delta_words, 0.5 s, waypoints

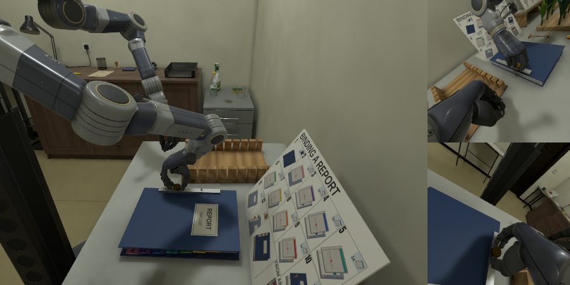R -114 500 630, 0 100 0, -96 0 28, 25, tips 15 28 124, 23 68 125, 6 68 125, -10 40 65, -21 39 59. L -179 463 810, -20 96 -22, -87 -7 49, 0, tips 15 -42 124, 22 -51 126, 4 -49 125, -12 -51 122, -28 -53 109. Base. Camera 561, 0 48 88, 100 -1 0

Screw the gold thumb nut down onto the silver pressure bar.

R near 1 tipaway 0 close 22t502519494i500490497m500491497r500500494l501501496 L right 0 tipaway 0 open 1t501497500i500502499m500500500l500500500 B500500500
